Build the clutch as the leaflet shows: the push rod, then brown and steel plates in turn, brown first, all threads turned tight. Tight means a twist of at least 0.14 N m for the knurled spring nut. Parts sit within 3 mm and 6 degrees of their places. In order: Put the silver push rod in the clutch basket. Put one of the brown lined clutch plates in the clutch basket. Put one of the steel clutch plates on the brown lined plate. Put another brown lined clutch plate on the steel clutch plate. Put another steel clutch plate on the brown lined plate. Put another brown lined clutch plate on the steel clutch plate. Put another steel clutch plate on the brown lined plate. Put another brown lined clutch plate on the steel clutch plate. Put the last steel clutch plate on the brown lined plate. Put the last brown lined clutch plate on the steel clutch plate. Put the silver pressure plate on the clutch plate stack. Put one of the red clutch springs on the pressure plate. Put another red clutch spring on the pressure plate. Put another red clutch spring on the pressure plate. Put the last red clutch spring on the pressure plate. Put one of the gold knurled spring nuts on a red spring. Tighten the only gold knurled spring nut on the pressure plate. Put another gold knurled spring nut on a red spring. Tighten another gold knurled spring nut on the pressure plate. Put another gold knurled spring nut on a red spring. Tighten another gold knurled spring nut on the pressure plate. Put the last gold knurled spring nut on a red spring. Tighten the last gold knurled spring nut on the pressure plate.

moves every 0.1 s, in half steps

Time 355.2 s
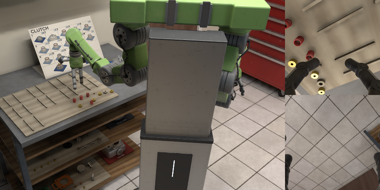C534 R621724598500600500400500507126t518426647i518574647m482574647r482426647e592690532 L419723614500600501479499598126t518598631i518396628m482472646r482528647e471682561

L483500475
hold
hold
hold
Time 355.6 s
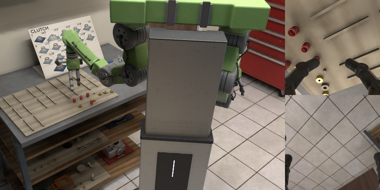C534 R621724598500600500400500507126t518426647i518574647m482574647r482426647e592690532 L416724611500600500478500598126t518598631i518396628m482472646r482528647e470682560

hold
hold
L501500498
hold
hold
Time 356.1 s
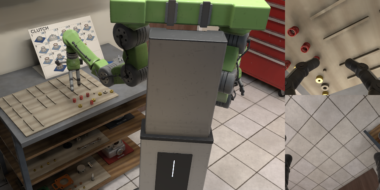C534 R621724598500600500400500507126t518426647i518574647m482574647r482426647e592690532 L416724611500600500479500598126t518598631i518396628m482472646r482528647e471682560

hold
B502497500
B509490500
L504498498 B519478500
L508496503499500502500 B528467500
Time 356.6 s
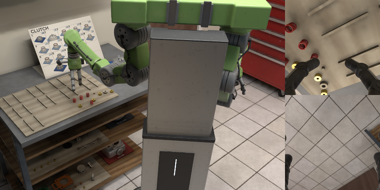C534 R624724600501600500400501507126t518426647i518574647m482574647r482426647e596690536 L419724613501600501478499598126t518598631i518396628m482472646r482528647e475682563

B535459500
B540454500
B541452500
L498502499 B539455500
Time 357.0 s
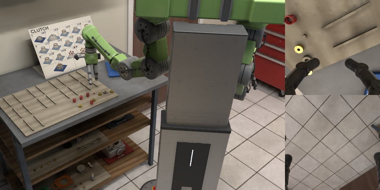C534 R645725616500600500400500507126t518426647i518574647m482574647r482426647e615690550 L440724629499600500479500598126t518598631i518396628m482472646r482528647e494682577

B534461500
B527469500
B517479500
L495500494 B508491500
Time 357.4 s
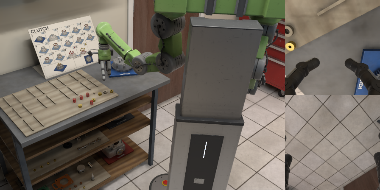C534 R659725626500600500400500507126t518426647i518574647m482574647r482426647e629690560 L455724640499600500478500598126t518598631i518396628m482472646r482528647e508682588

hold
hold
hold
hold
